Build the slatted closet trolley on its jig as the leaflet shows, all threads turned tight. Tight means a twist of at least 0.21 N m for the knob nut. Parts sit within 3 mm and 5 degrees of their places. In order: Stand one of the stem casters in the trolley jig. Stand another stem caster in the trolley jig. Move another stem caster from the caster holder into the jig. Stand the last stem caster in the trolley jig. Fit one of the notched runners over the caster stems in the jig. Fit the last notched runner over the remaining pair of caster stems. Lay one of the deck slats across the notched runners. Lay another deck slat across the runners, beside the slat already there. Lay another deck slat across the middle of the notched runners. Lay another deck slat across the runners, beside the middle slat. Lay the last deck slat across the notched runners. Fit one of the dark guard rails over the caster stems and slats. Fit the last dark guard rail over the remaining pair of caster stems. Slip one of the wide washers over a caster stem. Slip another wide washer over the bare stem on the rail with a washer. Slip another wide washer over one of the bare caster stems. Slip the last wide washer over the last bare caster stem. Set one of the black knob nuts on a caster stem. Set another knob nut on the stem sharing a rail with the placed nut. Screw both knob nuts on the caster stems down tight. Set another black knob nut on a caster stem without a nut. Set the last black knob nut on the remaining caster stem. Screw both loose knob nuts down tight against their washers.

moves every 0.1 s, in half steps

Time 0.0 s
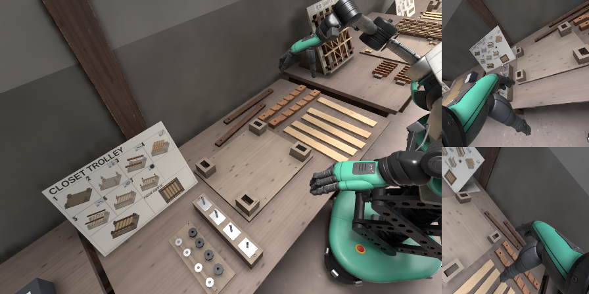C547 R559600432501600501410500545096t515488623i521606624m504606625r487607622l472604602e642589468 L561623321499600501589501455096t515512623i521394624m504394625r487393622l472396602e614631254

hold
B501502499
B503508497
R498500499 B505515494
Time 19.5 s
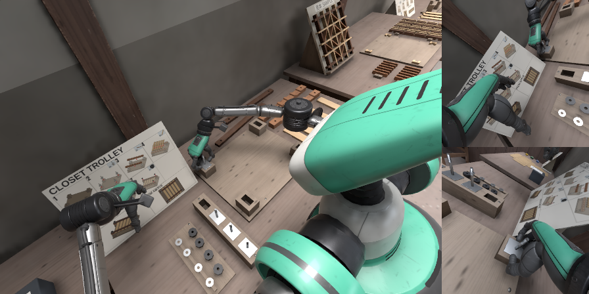C547 R463672388512598485428499431021t517521607i517570608m507545563r490543555l478542551e554623398 L426632321499600501515501401096t515512623i521394624m504394625r487393622l472396602e461611225

Rt499497500i499505500m500500501r500499501l500500501
Rt499497500i499506500m500499505r500498504l501498503
Rm500500506l501497504
Rt500499499i500502499m500500506r500498506l500499504
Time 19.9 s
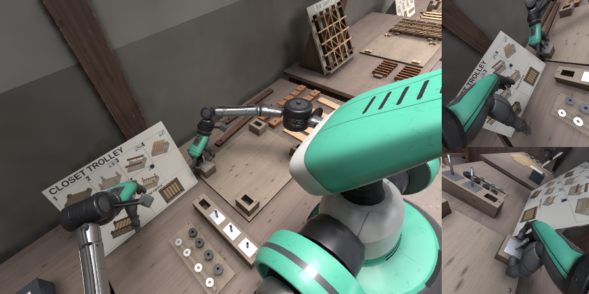C547 R463672388512598485428499431026t516518607i516575608m507544566r490542558l478541553e554623398 L426632321499600501515501401096t515512623i521394624m504394625r487393622l472396602e461611225

Rm500500506r500500504l500500502
Rr500500503l500500502
Rm500499504r500500502l501500502
Rr500500502
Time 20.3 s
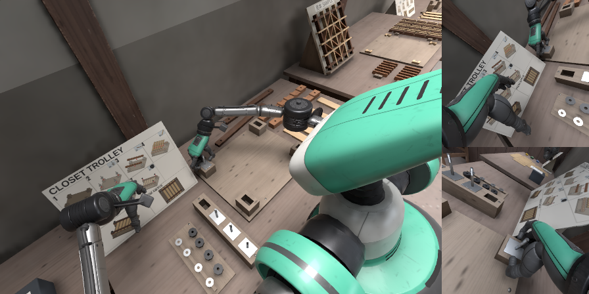C547 R463672388512598485428499431027t516518606i516576607m507544573r490541563l478540556e554623398 L426632321499600501515501401096t515512623i521394624m504394625r487393622l472396602e461611225

R500484500r500500502l501500502
R501464498r500500502
R503438499
R502418501l500499501e498458499
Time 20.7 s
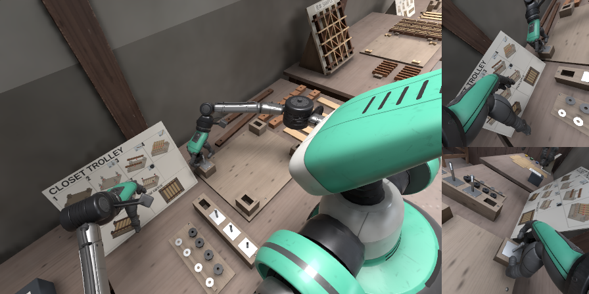C547 R463667388512598485428499431027t516518606i516576607m507544574r490541565l479540558e554620398 L425632321499600501515501401096t515512623i521394624m504394625r487393622l472396602e461611225

R503402492e499448497
R506398475r500500501e503450499
R513430445e520466513
R519480408
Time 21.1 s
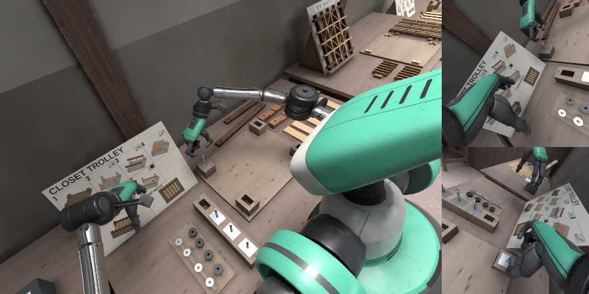C547 R465646382512598486428499431027t516518606i516576607m507544574r490540566l478539559e556610399 L426632321499600501515501401096t515512623i521394624m504394625r487393622l472396602e462610225

R525512388
R526518382e521498515
R527518380e512494507
R526518382500502500500e503494502
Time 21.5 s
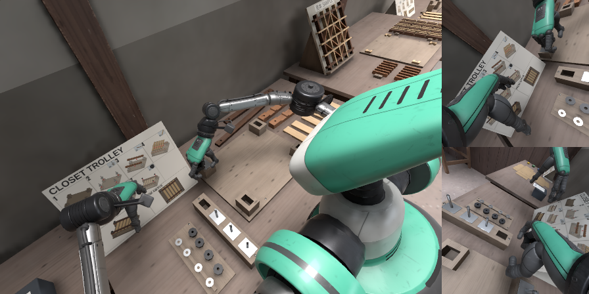C547 R470649358512598486428499431027t516518606i516576607m507544574r490541566l478539559e560610402 L426632321499600501515501401096t515512623i521394624m504394625r487393622l472396602e462611225

R526520382e498490496
R525522384e487490490
R521530402497500501500e484496488 L500498500
R516546428
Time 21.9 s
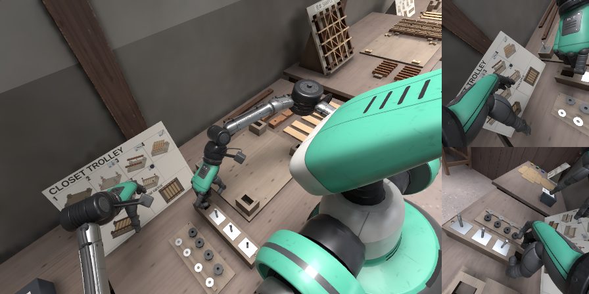C547 R475653336512598485428499431027t516518606i516576607m507544574r490541566l478539559e558608400 L426632321499600501515501401096t515512623i521394624m504394625r487393622l472396602e462610225

R509552459
R503548483
R501532498
R502514501
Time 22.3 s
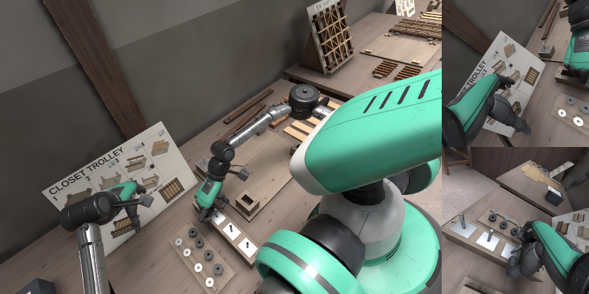C547 R476664329513598484427498431027t516518606i516576607m507544574r490541566l478539559e557612400 L425632321499600501515501401096t515512623i521394624m504394625r487393622l472396602e462610225

R500504500
hold
R500500500
hold
hold
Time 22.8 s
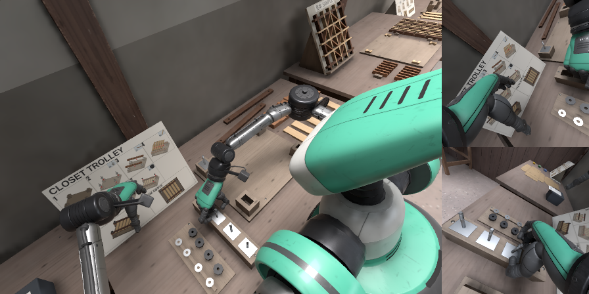C547 R476665329512598484427498431027t516518606i516576607m507544574r490541566l478539559e557612400 L425632321499600501515501401096t515512623i521394624m504394625r487393622l472396602e462610225

R501516503502502501500
R501532503
R500536500e497508498
R500528500
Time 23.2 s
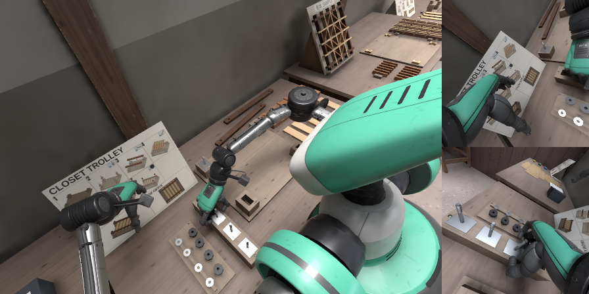C547 R476671329512598485427499432027t516518606i516576607m507544574r490541566l478539559e556614400 L425632321499600501515501401096t515512623i521394624m504394625r487393622l472396602e462610225

R500516500
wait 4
R500500500
Rt501504500i501495500
hold
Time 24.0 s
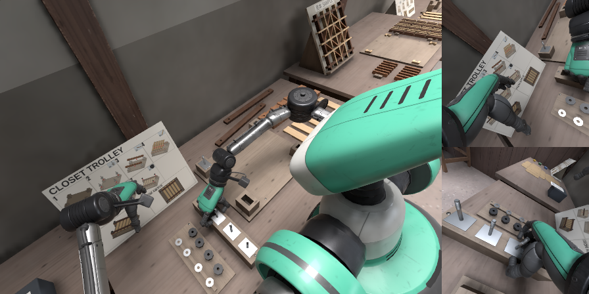C547 R476672329512598485427498432026t516518606i516575607m507544574r490541566l478539559e556614400 L426632321499600501515501401096t515512623i521394624m504394625r487393622l472396602e462610225

hold
R501500498t500503500i500495500
Ri500495500
hold
Rt500500499i500498499m500500499r500500499
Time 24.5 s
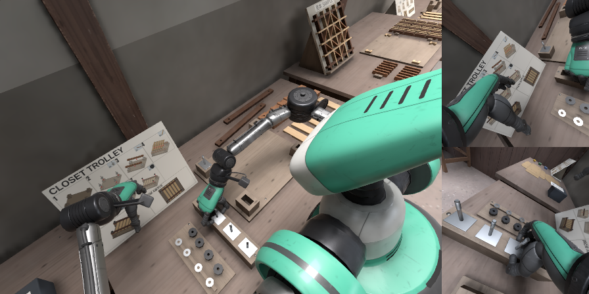C547 R476672329512598485427498432020t517521607i517570608m507544574r490541566l478539559e556614400 L426632321499600501515501401096t515512623i521394624m504394625r487393622l472396602e462610225

R502502501t500503499i501496498m500500497r500500497l501501498
Rt500506498i501493497
Rm500500497r500500497l501501497
Rt500508498i501491497m500500497r500500497
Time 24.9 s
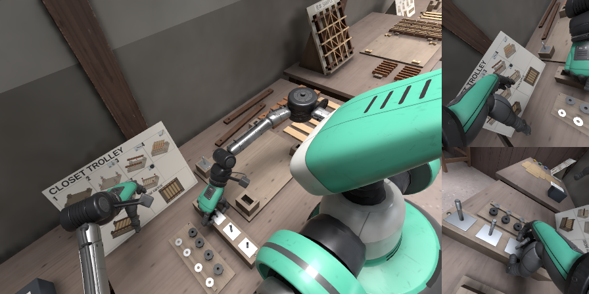C547 R476672329512598485427498432020t517522606i517570607m507544571r490541563l479540557e556614400 L426632321499600501515501401096t515512623i521394624m504394625r487393622l472396602e462610225

R500502500m500500497l500500498
Rm500500497r500500497l500500498
hold
Rm500500497r500501497l500501498
hold
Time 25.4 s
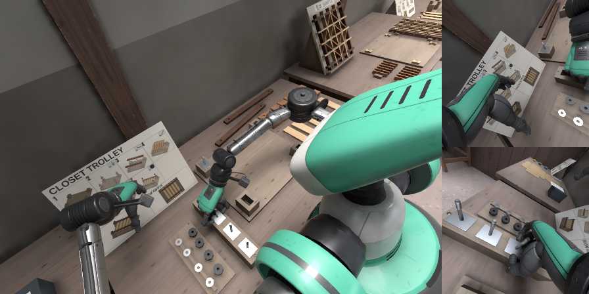C547 R476672329512598485427498432020t517522607i517570608m507544567r490541559l478541554e556614400 L426632321499600501515501401096t515512623i521394624m504394625r487393622l472396602e462610225

Rm500500497r500501497l500501498
R500490500
R500470500m500501498r500501498l500501498
R502440504t500506498i501492498m500501498
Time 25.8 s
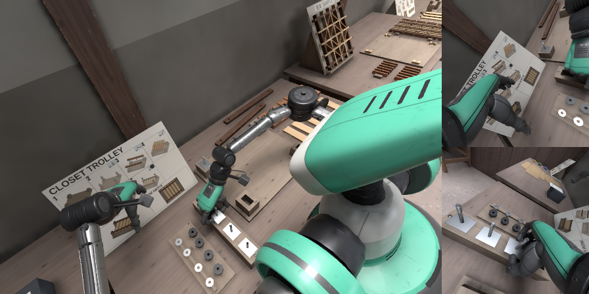C547 R476668329512598485427499432020t517522607i517570608m507544564r490542557l478542552e557613400 L425632321499600501515501401096t515512623i521394624m504394625r487393622l472396602e462610225

R505416510t500504498i501495498r500501499
R517422537501500498500i501494498r500501499e528464515
R534454578502500497500t500505498i501493498e551482532
R547482607503500495500t500506497i501492497e571500541
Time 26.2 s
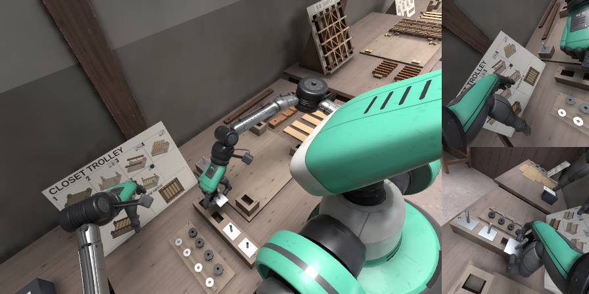C547 R481656340513598486427500432020t517522607i517570608m507545563r490543556l478542551e563607404 L425632321499600501515501401096t515512623i521394624m504394625r487393622l472396602e462610225

R552496617t500507497e578508541
R551496619502500497500i501491496
R552500617503500495500i502491496
R552500617501500494500
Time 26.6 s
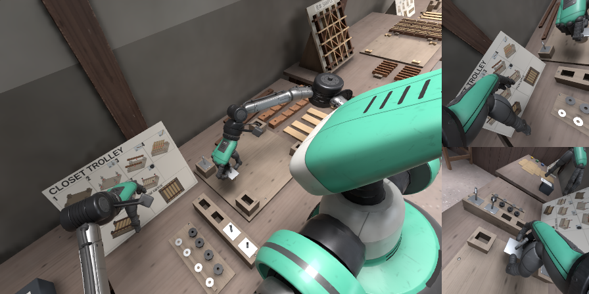C547 R492655366515598488426503432020t517522607i517570608m507545563r490543556l478542551e579610412 L426632321499600501515501401096t515512623i521394624m504394625r487393622l472396602e462610225

R552502617501500494500e560510516
R551500619503500495500e556502511
R551500619505500496500e551502508
R551500619503500495500e543504506
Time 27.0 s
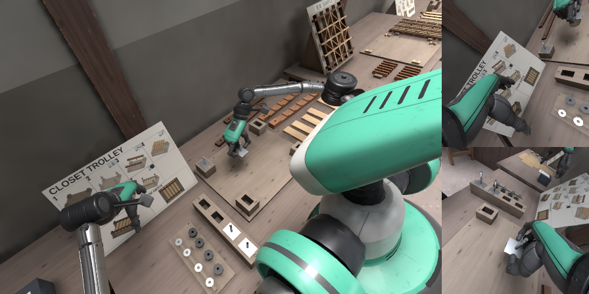C547 R501655388517598490426506433020t517522607i517570608m507545563r490543556l478542551e592611415 L426632321499600501515501401096t515512623i521394624m504394625r487393622l472396602e462610225

R551500619503498495500e536504503
R551500619503498495500e525500501
R552500617503500495500
R552500617503500495500
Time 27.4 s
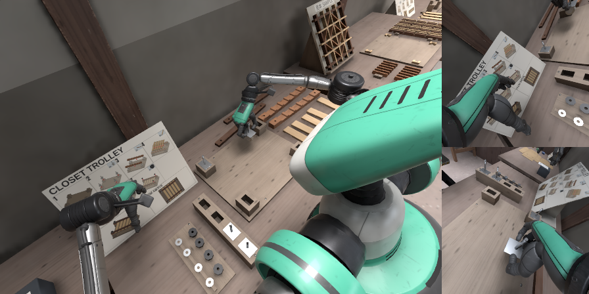C547 R512655413520598491427509433020t517522607i517570608m507545563r490543556l478542551e598612415 L425632321499600501515501401096t515512623i521394624m504394625r487393622l472396602e462610225

R551500619503500495500
R549502615
R545502606503500495500e480494497
R537510581
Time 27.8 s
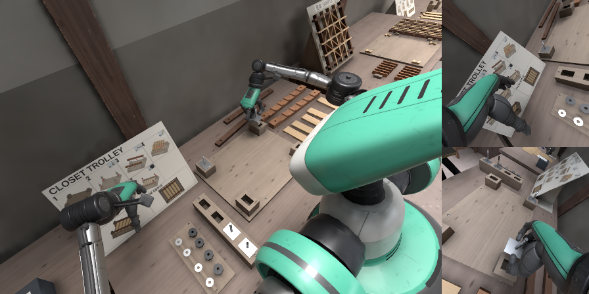C547 R524655440523597493426512433020t517522607i517570608m507545563r490543556l478542551e597613415 L426632321499600501515501401096t515512623i521394624m504394625r487393622l472396602e462611225

R522522551
R512528526
R504516512
R501506503503500499500
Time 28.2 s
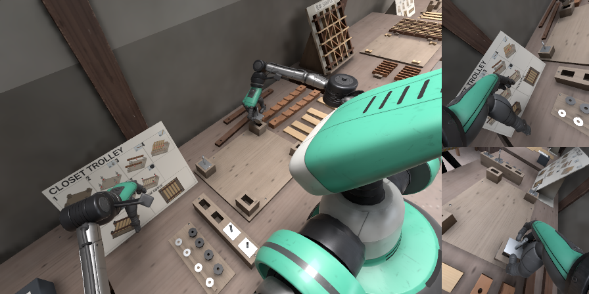C547 R526659445523597493427513433020t517522607i517570608m507545563r490543556l478542551e594614415 L426632321499600501515501401096t515512623i521394624m504394625r487393622l472396602e462611225

hold
hold
hold
R500502500
R500506500504500500500
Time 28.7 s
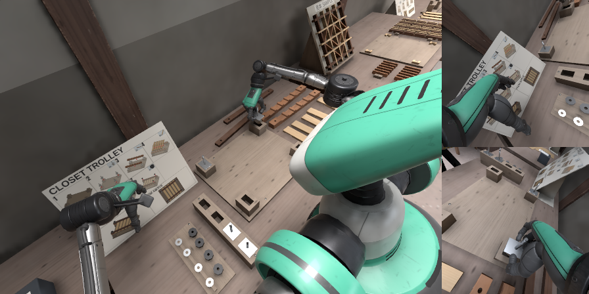C547 R526660445523597494427514433020t517522607i517570608m507545563r490543556l478542551e594614415 L425632321499600501515501401096t515512623i521394624m504394625r487393622l472396602e462611225

R500508500
R500508500
R501510503
R501512503
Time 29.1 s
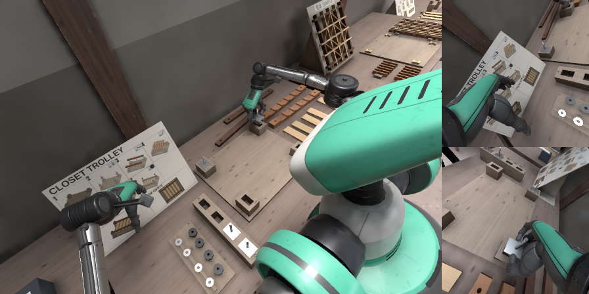C547 R526662445523597496427515434020t517522607i517570608m507545563r490543556l478542551e595615415 L426632321499600501515501401096t515512623i521394624m504394625r487393622l472396602e462611225

R500510500
R501510498
R501508498
R498504499
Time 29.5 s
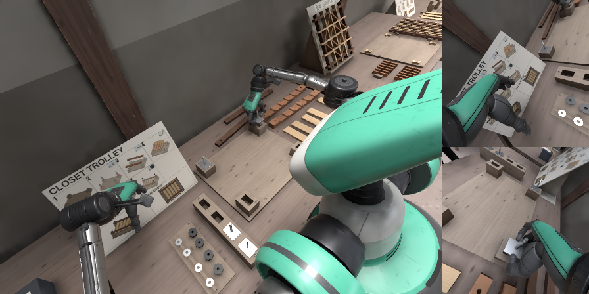C547 R526664445523597496427515434020t517522607i517570608m507545563r490543556l478542551e595616415 L426632321499600501515501401096t515512623i521394624m504394625r487393622l472396602e462611225

R498502499499500502500
R500504500497500505500
R503508502492500509500
R503508502491500511500
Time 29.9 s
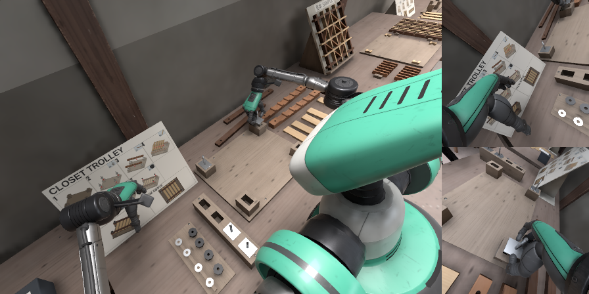C547 R526666445520598493426511433020t517522607i517570608m507545563r490543556l478542551e595617415 L426632321499600501515501401096t515512623i521394624m504394625r487393622l472396602e462611225

R503510502491500511500
R503510502492500509500
R503510502493498507500
R502510501
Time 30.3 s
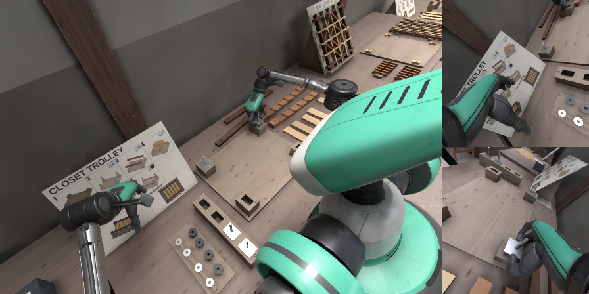C547 R526668446513598488426502433020t517522607i517570608m507545563r490543556l478542551e596620416 L426632321499600501515501401096t515512623i521394624m504394625r487393622l472396602e462611225

R500510500
R500510500
R500510500
R500510500
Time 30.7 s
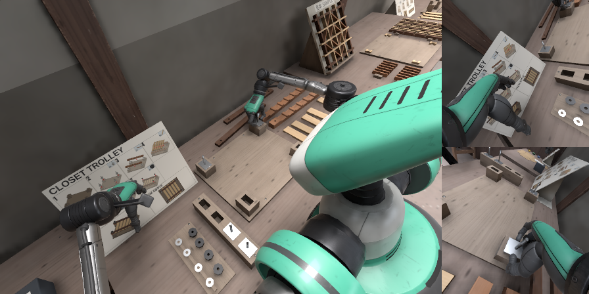C547 R526671446513598487426501432020t517522607i517570608m507545563r490543556l478542551e596621415 L426632321499600501515501401096t515512623i521394624m504394625r487393622l472396602e462611225

R501508498
R501506498
R500504500
R500502500
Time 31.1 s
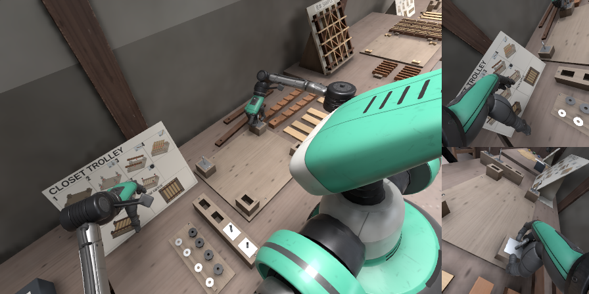C547 R526672446513598487426501432020t517522607i518570608m507545563r490543556l478542551e596622415 L426632321499600501515501401096t515512623i521394624m504394625r487393622l472396602e462611225

hold
hold
Rt500505499i500494498
Rt500501500i500498500
Rt500499500i500501500
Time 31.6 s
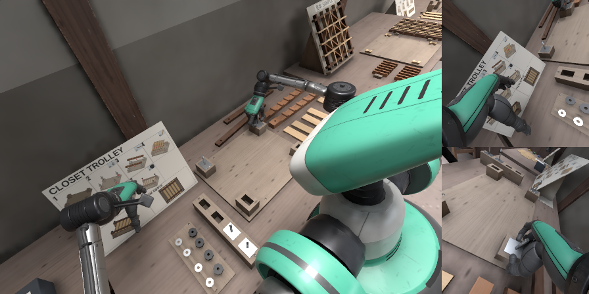C547 R526672446513598487426501432020t517522607i517570608m507545563r490543556l478542551e596622415 L426632321499600501515501401096t515512623i521394624m504394625r487393622l472396602e462611225

R500502500t500498500i500502500
Rt500497500i500503500
Rt500497500i500503500
Rt500497500i500505500
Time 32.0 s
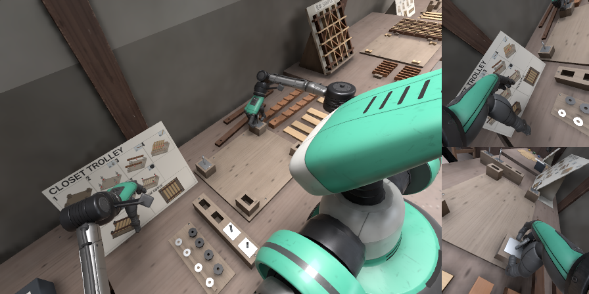C547 R526673446513598487426501432024t517519607i517572608m507545563r490543556l478542551e596622415 L426632321499600501515501401096t515512623i521394624m504394625r487393622l472396602e462611225

Ri500505500
Ri499505500
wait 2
Ri500501501
hold
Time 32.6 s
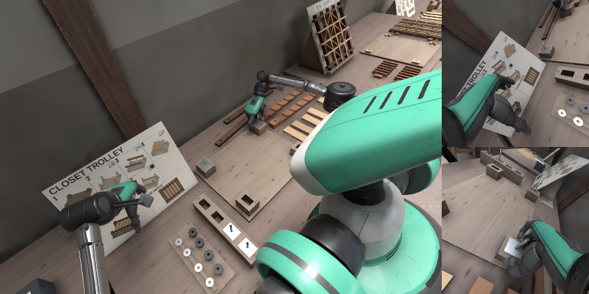C547 R526672446513598487426501432028t517517607i517577608m507545563r490543556l478542551e596622415 L426632321499600501515501401096t515512623i521394624m504394625r487393622l472396602e462611225

R500498500i500500501
R500492500
R500474500e502482501
R501448498t499500500m500499503r500499502l500499502e504472500
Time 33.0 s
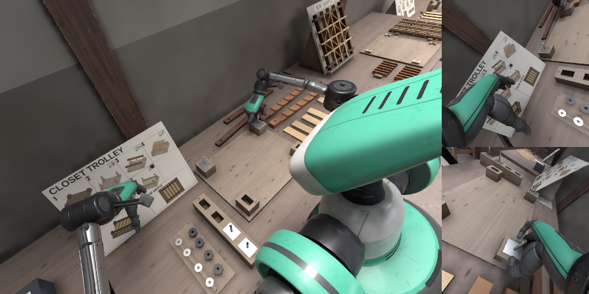C547 R526669446513598487426501432029t517517607i517577608m507545563r490543556l478542551e596620416 L425632321499600501515501401096t515512623i521394624m504394625r487393622l472396602e461611225

R500418496i500499500m500499507r500499504e504466500
R493410477i500499499m500499509r500497505l501498506e510468499
R480442434r500499506l501499503e531482500
R469478394m499500505l501497504e545494500
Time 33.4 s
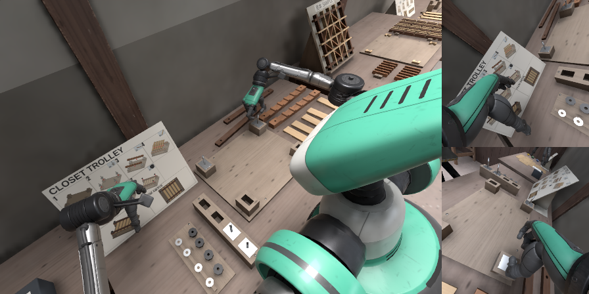C547 R523655436513598488427501432027t516517607i517576608m507543572r490540562l479540556e599614416 L426632321499600501515501401096t515512623i521394624m504394625r487393622l472396602e462610225

R464496376r500500504l501499503e540500499
R461498373497500501500e527500498
R461500373m500500501r500500502e514500500
R463500374l500500501e503498499
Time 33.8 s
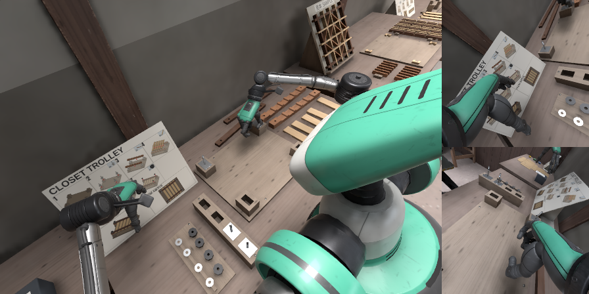C547 R515654409513598487427501432027t516517607i517576608m506543574r490540565l479539559e605614416 L426632321499600501515501401096t515512623i521394624m504394625r487393622l472396602e462610225

R464502372l500500501e493498500
R461498373e481494500
R461502373e471494501
R460498374e461492499
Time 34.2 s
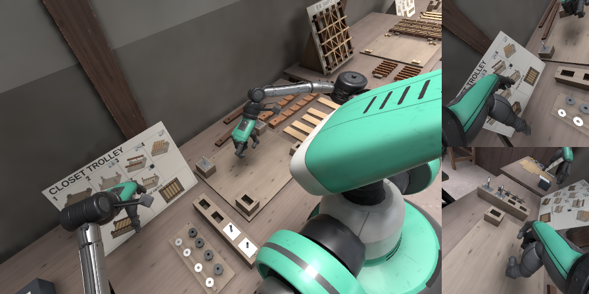C547 R508654382513598487427501432027t516517607i517576607m506543574r490541566l479539559e601613416 L426632321499600501515501401096t515512623i521394624m504394625r487393622l472396602e461611225

R462500375498500503500e454492498
R463500374e445484494
R461502373
R460498374
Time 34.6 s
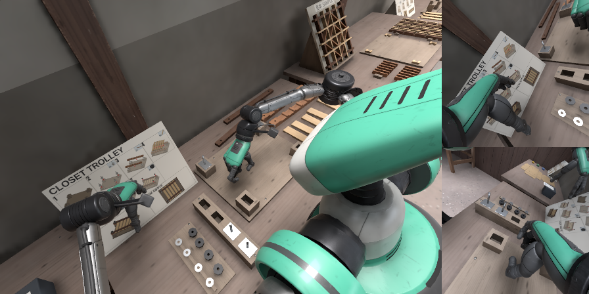C547 R501654359513598486427500432027t516517607i517576607m506543574r490541566l479539559e589609414 L426632321499600501515501401096t515512623i521394624m504394625r487393622l472396602e461610225

R461500373e418480477
R461500373e414472468
R461500373e409476460
R463506381e412478452
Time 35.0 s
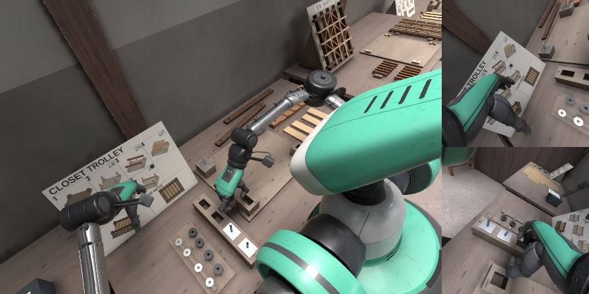C547 R492654328513598486427500431027t516517607i517576607m506543574r490541566l479539559e570604407 L426632321499600501515501401096t515512623i521394624m504394625r487393622l472396602e462610225

R470524401e428490457
R476538429e447500467
R488550462e470514484
R495544490e489516495
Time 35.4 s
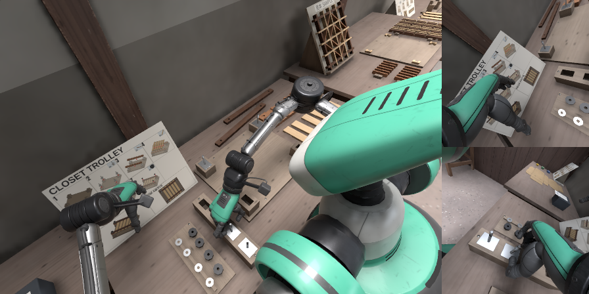C547 R489663316513598485427499432027t516517607i517576607m506543574r490541566l479539559e558604400 L425632321499600501515501401096t515512623i521394624m504394625r487393622l472396602e461611225

R499526502e499510502
R500510500499500502500e500502500
R500504500
hold
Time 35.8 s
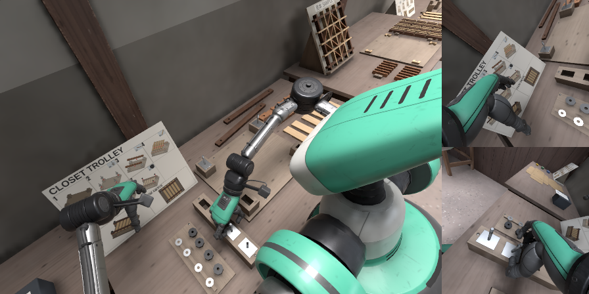C547 R488665316512598485427499432027t516517607i517576607m506543574r490541566l479539559e558605400 L425632321499600501515501401096t515512623i521394624m504394625r487393622l472396602e462610225

hold
hold
R497514501
R498530499498502499500
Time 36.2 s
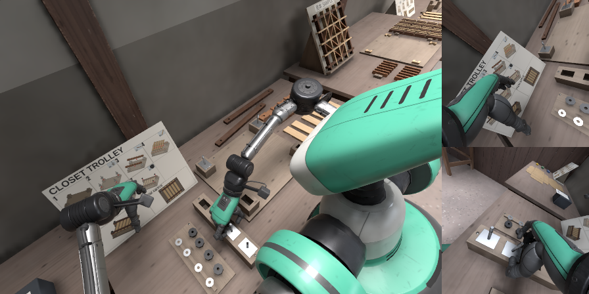C547 R488667316512598485427498432027t516517607i517576607m506543574r490541566l479539559e558606400 L426632321499600501515501401096t515512623i521394624m504394625r487393622l472396602e462610225

R498534499
R500528500
R500516500
R501504498
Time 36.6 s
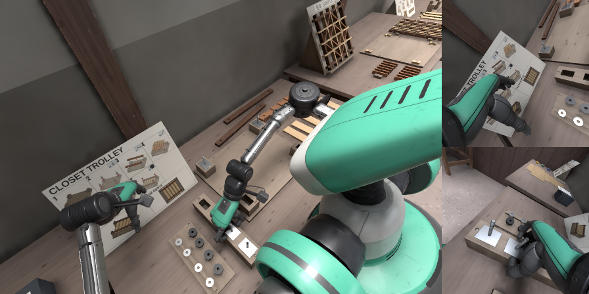C547 R488672316512598484426498432027t516517607i517576607m506543574r490541566l479539559e557609399 L425632321499600501515501401096t515512623i521394624m504394625r487393622l472396602e462610225

Rt500501500
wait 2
R502500501
R502502501t501503499i500497500
R501502498t501505499i500495500
